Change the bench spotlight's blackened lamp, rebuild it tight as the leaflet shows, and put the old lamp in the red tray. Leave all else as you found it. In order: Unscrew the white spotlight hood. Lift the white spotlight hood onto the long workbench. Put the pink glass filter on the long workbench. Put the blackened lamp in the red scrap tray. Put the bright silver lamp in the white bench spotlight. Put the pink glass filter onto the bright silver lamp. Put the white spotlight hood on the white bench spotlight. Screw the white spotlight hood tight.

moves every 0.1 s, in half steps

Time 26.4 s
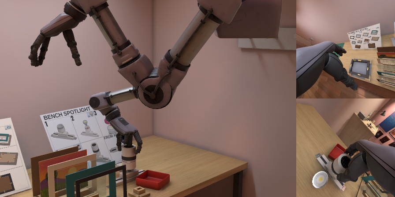C510 R476623631500600499587500451065t515506624i524587625m505586625r488541562l473538557e517543607 L433523526500600500599500487096t515512623i526395624m505394625r484394622l460398603e503540508

R501500502501574502500t500501500
R501500502500590500500t500501500r500499503l500500502
R503500501500602500500
R501500502500606500500
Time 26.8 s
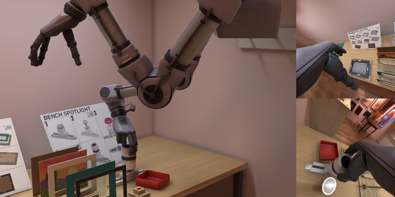C510 R476623631500600501535501406064t515507624i524586626m505586626r489540566l473538559e527545617 L433523526500600500599500487096t515512623i526395624m505394625r484394622l460398603e503540507

R502500499498604501500
R502500499498604501500
R502500499498604501500
R502500499499606503500
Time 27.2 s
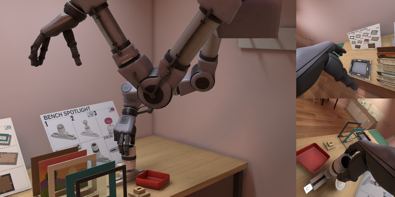C510 R476623631502600501458501409064t515507624i524586626m505586626r489540566l473538559e550548625 L433523526500600500599500487096t515512623i526395624m505394625r484394622l460398603e503540507

R501500497499604503500
R502500499499602503500
R501500497499604503500
R501500497501604502500
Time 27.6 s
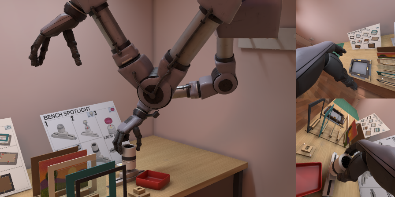C510 R477623631502600499406501465064t515507624i524586626m505586626r489540566l473538559e570550621 L433523526500600500599500487096t515512623i526395624m505394625r484394622l460398603e503540507

R499500498503604501500
R499498498504606503500
R499498498504602503500
R499500498503604501500
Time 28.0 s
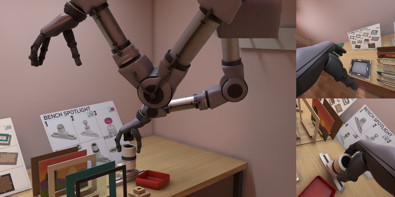C510 R477623631501600499409501541064t515507624i524586626m505586626r489540566l473538559e575554602 L433523526500600500599500487096t515512623i526395624m505394625r484394622l460398603e503540508

R499500498503604501500
R499500498503606501500
R499500498502606499500
R497498499502606499500
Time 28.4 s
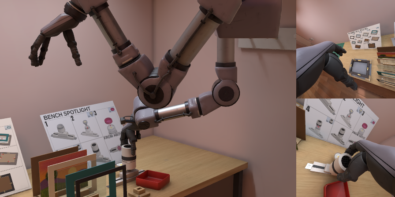C510 R477623631500600498465502594064t515507624i524586626m505586626r489540566l473538559e565556588 L433523526500600500599500487096t515512623i526395624m505394625r484394622l460398603e503540508

R497498499504604498500
R500500500504606498500
R498498501501604497500
R497498499499604498500
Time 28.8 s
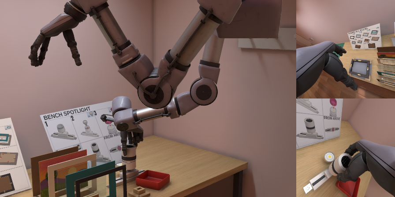C510 R476623631499600499541501591064t515507624i524586626m505586626r489540566l473538559e545555586 L433523526500600500599500487096t515512623i526395624m505394625r484394622l460398603e503540508

R497498499501604497500
R500498500501606497500
R501498502501602497500
R501498502499594498500
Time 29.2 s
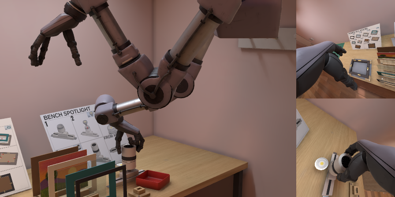C510 R476623631499600500593501537064t515507624i524586626m505586626r489540566l473538559e526550593 L433523526500600500599500487096t515512623i526395624m505394625r484394622l460398603e503540508

R500498500499574498500t500503500i500498500m500497500
R500498500499544498500t500506500i500496500m500495500
R502498499499510498500m500495500
R502500499499476498500t500505500i500496500m500495500
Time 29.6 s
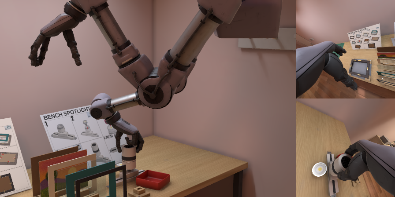C510 R476623631500600500599500515056t515511624i524582626m505581626r489540566l473538559e520546598 L433523526500600500599500487096t515512623i526395624m505394625r484394622l460398603e503540508

R499500498498448501500t500499500i500495500m500495500
R499500498498422501500t499500500i500500499m500499500
R500500500500404500500t500510499i500496499m500495498r500500499l500500499
R499500498501398502500t501524497i499491499m500490497r500500497l500500498
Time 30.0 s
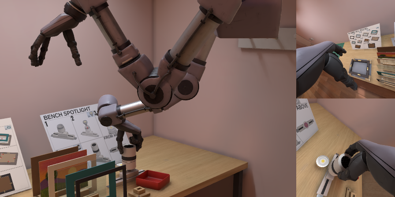C510 R476623631500600499573501568053t515513624i524582625m505580625r489540565l473538559e530551591 L433523526500600500599500487096t515512623i526395624m505394625r484394622l460398603e503540508

R499500498501396502500t503532493i499484498m500484495l500500497
R500500500503396501500i499484498m500484496r500500497
R500500500501396502500t503531493i499482498m500482496r500500497l500500498
R500500500501396502500l500500498
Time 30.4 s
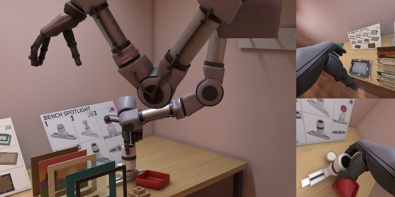C510 R477623631501600499502501600051t515515624i524581625m505579625r489540561l473538556e550556585 L433523526500600500599500487096t515512623i526395624m505394625r484394622l460398603e503540507

R498500501501398502500r500500497l500500498
R499500498499398503500
R499500498499398503500t503532492r500501497l500501498
R499500498498396501500
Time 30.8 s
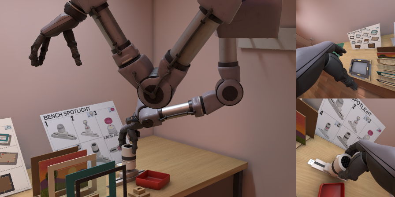C510 R477623631501600500431501572051t514515624i524581625m505580625r488541558l473538553e568556590 L433523526500600500599500487096t515512623i526395624m505394625r484394622l460398603e503540507

R499500498498398501500
R499500498499398503500t505531492r500501499l500501498
R499500498500398500500
R499500498500398500500
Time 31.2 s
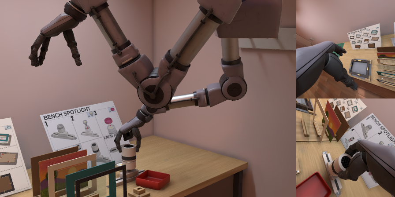C510 R476623631501600501400500504051t514514624i524580625m505579625r488542557l472539551e575554606 L433523526500600500599500487096t515512623i526395624m505394625r484394622l460398603e503540507

R501500497497398499500
R501500497497396499500
R501500497497394499500
R501500497497396499500
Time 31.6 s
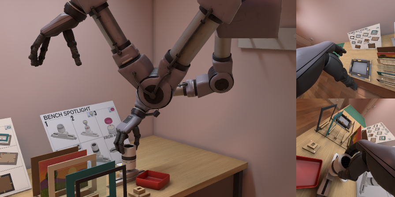C510 R476623631500600501427500432051t514514624i523580625m505579625r488542556l472539551e567549623 L433523526500600500599500487096t515512623i526395624m505394625r484394622l460398603e503540508

R501500497497396499500
R501500497499398498500
R501500497499396498500
R502500499499398498500
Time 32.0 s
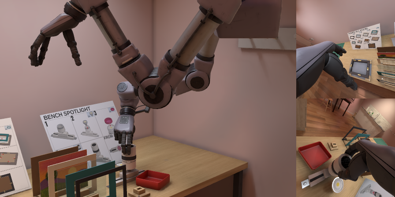C510 R476623631499600500496500400051t515514624i523580625m505579625r488542556l472539551e545548625 L433523526500600500599500487096t515512623i526395624m505394625r484394622l460398603e503540508

R502500499499396498500
R502500499502398499500
R502500499502400499500
R502500499502416499500
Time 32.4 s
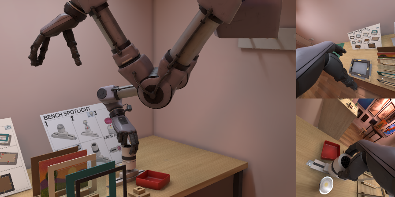C510 R476623631499600499565500424051t515514624i523580625m505578625r488542556l472539551e524544616 L433523526500600500599500487096t515512623i526395624m505394625r484394622l460398603e503540508

R502500499502436499500t502520497i499490499m500490498l500501500
R500500500504464498500t500504500i500498500m500498500l500501500
R501500502504484498500t499500500i500501500m500501500l500499500
Rt499500500l500499500
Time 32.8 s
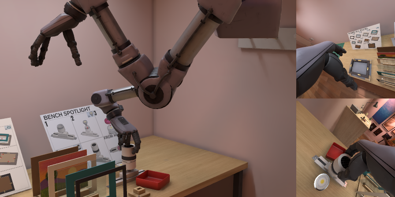C510 R476623631500600500581500442054t515511624i524581626m505580626r488542556l472539551e519543610 L433523526500600500599500487096t515512623i526395624m505394625r484394622l460398603e503540508

Rt500500499i500501500m500501500
Ri500501500m500501500
Rt501497500i500504500m500504500
R500500500t501493500i501506500m500507499r500499504l500499503
Rt500495501m500505500r500499505l500499505
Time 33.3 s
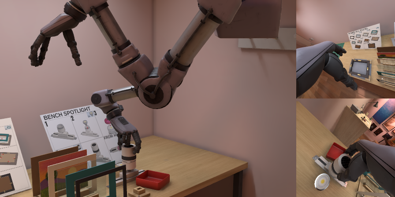C510 R476623631500600500581500441065t516507624i524587626m505586625r488541559l473538553e519543610 L433523526500600500599500487096t515512623i526395624m505394625r484394622l460398603e503540508

R500500500500506500500t500499501i500501500m500502500r500499505
R500500500500536500500t500502500r500499505l500499505
R501502502500570500500i500498500r500499504
R501502502500588500500r500500503l500500503
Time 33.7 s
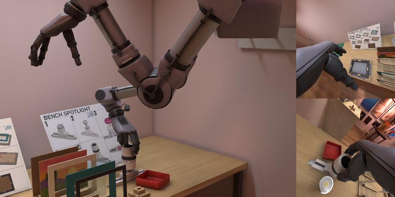C510 R476623631500600501556500417064t516508624i524586626m505586626r489540565l473537558e522544614 L433523526500600500599500487096t515512623i526395624m505394625r484394622l460398603e503540507

R500500500498596501500r500500502
R502498499498598501500
R503498501500596500500
R500500500500596500500
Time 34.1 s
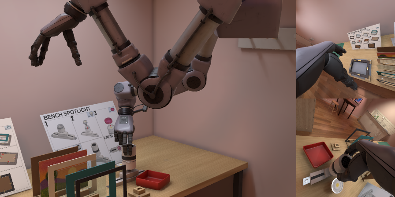C510 R476623631502600501486501401063t516508624i524586626m505586626r489540566l473538559e542547624 L433523526500600500599500487096t515512623i526395624m505394625r484394622l460398603e503540507

R499500498501598502500
R502500499501598502500
R502500499500600500500
R499500498500598500500
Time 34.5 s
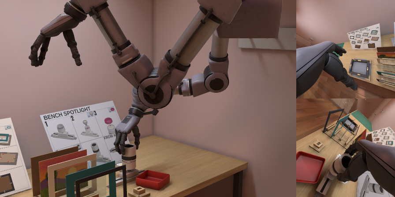C510 R477623631503600500423503437063t516508624i524586626m505586626r489540566l473538559e562549625 L433523526500600500599500487096t515512623i526395624m505394625r484394622l460398603e503540507

R499500498501600502500
R499500498501596502500
R500498500500600500500
R499498498500598500500
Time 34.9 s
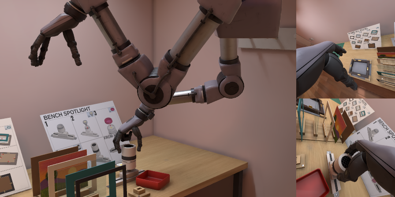C510 R477623631504600497400504505063t516508624i524586626m505586626r489540566l473538559e574552612 L433523526500600500599500487096t515512623i526395624m505394625r484394622l460398603e503540507

R499500498501598502500
R499500498503598501500
R499500498502598499500
R497500499502598499500
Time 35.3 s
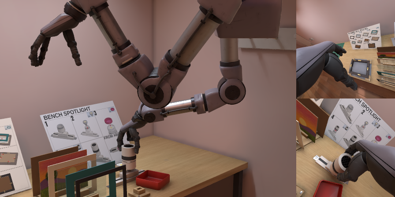C510 R477623631501600495430504571063t516508624i524586626m505586626r489540566l473538559e571556595 L433523526500600500599500487096t515512623i526395624m505394625r484394622l460398603e503540508

R497500499502600499500
R497500499502598499500
R498498501502598499500
R500498500502596499500
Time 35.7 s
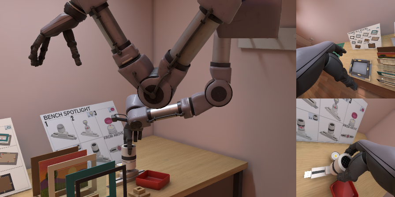C510 R477623631498600495495504600063t516508624i524586626m505586626r489540566l473538559e558556587 L433523526500600500599500487096t515512623i526395624m505394625r484394622l460398603e503540508

R499500498502598499500
R497500499502600499500
R497498499500598500500
R500498500500598500500
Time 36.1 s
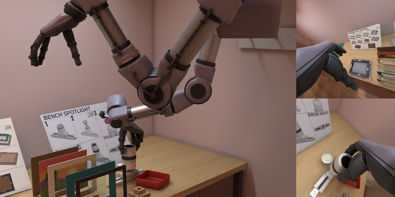C510 R476623631494600498564505576063t516508624i524586626m505586626r489540566l473538559e540554587 L433523526500600500599500487096t515512623i526395624m505394625r484394622l460398603e503540508

R500498500499600498500
R500498500499594498500
R500498500499590498500t499501501
R500498500499566498500t499505501i500497500m500496500
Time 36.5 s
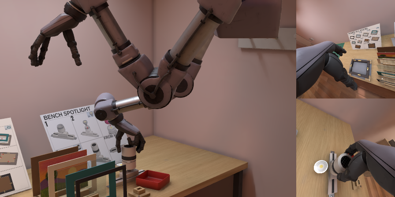C510 R476623631495600502598505519063t515508625i524586626m505586626r489540566l473538559e526549595 L433523526500600500599500487096t515512623i526395624m505394625r484394622l460398603e503540508

R500498500499534498500t500505500i500496500m500495500
R502500499500500500500t500503500i500496500m500495500
R500500500500470500500t500498500i500495500m500495500
R500500500500444500500t500498500m500494500
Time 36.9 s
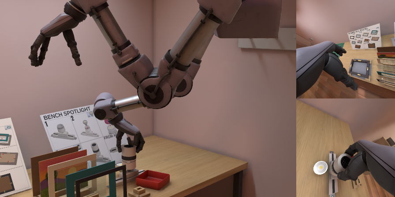C510 R477623631495600502596504526056t515510625i524581626m505580626r489540566l473538559e525549596 L433523526500600500599500487096t515512623i526395624m505394625r484394622l460398603e503540508

R498500501500420500500t500506499i500498499m500497499
R498500501500408500500t501519498i499492499m500492498r500500497l500500498
R497500499501404502500t502530494i499487498m500487496
R500498500501404502500t502530494i499484498m500484496r500500497l500500497
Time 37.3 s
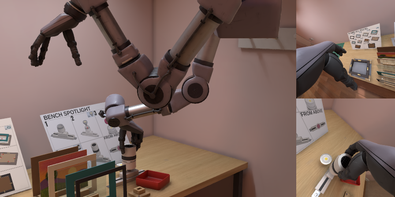C510 R477623631495600498558505582051t515514624i524581625m505580625r489540563l473538558e538554588 L433523526500600500599500487096t515512623i526395624m505394625r484394622l460398603e503540508

R500498500501406502500t503531493i499482498m500481495r500500497
R500500500501402502500r500500497l500500498
R499500498498402501500m500482495r500500497l500500498
R497500499498404501500r500501497l500500498
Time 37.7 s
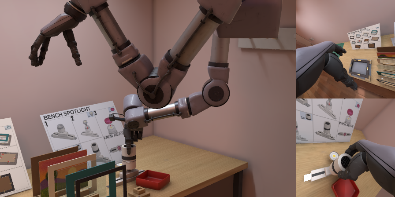C510 R477623631498600495488505599051t515514624i524580625m505579625r489540560l473538555e556556586 L433523526500600500599500487096t515512623i526395624m505394625r484394622l460398603e503540507

R499500498499404503500
R499500498499404503500r500501497l500501498
R499500498498406501500
R499500498498412501500
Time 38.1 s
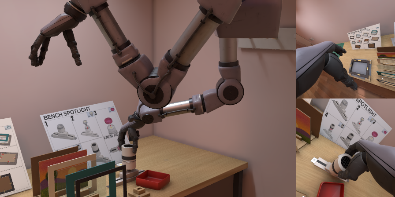C510 R477623631502600495425505566051t514514624i524580626m505579625r488541557l473539553e569556593 L433523526500600500599500487096t515512623i526395624m505394625r484394622l460398603e503540507

R499500498498420501500i499482497r500501499l500501498
R499498498500440500500
R500498500500458500500
R500498500500476500500
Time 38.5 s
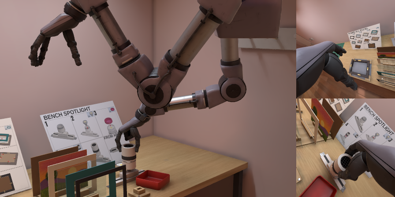C510 R476622631503600496405504531051t514514624i523580626m505579625r488542556l472540551e573554603 L433523526500600500599500487096t515512623i526395624m505394625r484394622l460398603e503540507

R500494500
hold
R500498500
hold
hold
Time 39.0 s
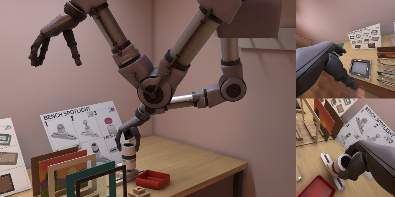C510 R476622631503600496405504530051t514514624i523580625m505579625r488542556l472540551e574554604 L433523526500600500599500487096t515512623i526395624m505394625r484394622l460398603e503540508

R500494500496500500500
R501486502
R501476502498500501500
R500468500
